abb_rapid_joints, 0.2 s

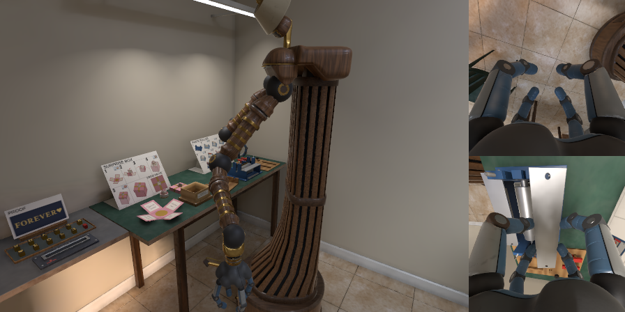R joints -9 43 98 105 -51 -99 -20, 334 -624 151, -13 8 -99, 21 -97 -11, 68, tips 0 -45 178, 46 0 178, 2 43 178, -46 -1 178. L joints 15 41 101 81 -42 -76 13, 257 739 -3, 0 0 -100, 52 -86 0, 59, tips 0 40 179, 39 0 179, 0 -39 179, -39 0 179. Torso joints 576. Base. Camera 190 1549 826, 8 -95 -30, -100 -8 0
T_ROB_R: MoveAbsJ [-9.3,42.9,97.7,104.6,-50.6,-99.3,-19.7], vmax, fine, tool0;
T_ROB_R: g_MoveTo 68.4;
T_ROB_R: Set_thumb [0.0,-45.0,177.6];
T_ROB_R: Set_index [45.5,0.3,178.0];
T_ROB_R: Set_middle [2.0,43.0,177.8];
T_ROB_R: Set_ring [-45.6,-0.9,177.7];
T_ROB_L: MoveAbsJ [15.4,41.4,101.4,81.0,-42.0,-75.9,13.1], vmax, fine, tool0;
T_ROB_L: g_MoveTo 59.2;
T_ROB_L: Set_thumb [0.0,39.5,178.6];
T_ROB_L: Set_index [39.3,0.0,178.6];
T_ROB_L: Set_middle [0.0,-39.3,178.6];
T_ROB_L: Set_ring [-39.3,0.0,178.6];
Set_torso [575.6];
Set_base [0.0,0.0,0.0];

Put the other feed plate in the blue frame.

T_ROB_R: MoveAbsJ [-9.9,42.1,99.2,101.9,-49.0,-96.9,-18.0], vmax, fine, tool0;
T_ROB_R: g_MoveTo 53.7;
T_ROB_R: Set_thumb [0.0,-36.6,174.8];
T_ROB_R: Set_index [34.2,-5.7,174.4];
T_ROB_R: Set_middle [-3.0,32.0,174.5];
T_ROB_R: Set_ring [-36.4,3.2,174.9];
T_ROB_L: MoveAbsJ [15.5,41.4,101.3,81.1,-42.0,-76.0,13.0], vmax, fine, tool0;
T_ROB_L: g_MoveTo 59.3;
T_ROB_L: Set_thumb [0.0,39.7,178.4];
T_ROB_L: Set_index [39.8,0.0,178.4];
T_ROB_L: Set_middle [0.0,-39.3,178.4];
T_ROB_L: Set_ring [-39.6,0.0,178.4];
Set_base [0.0,0.1,0.0];
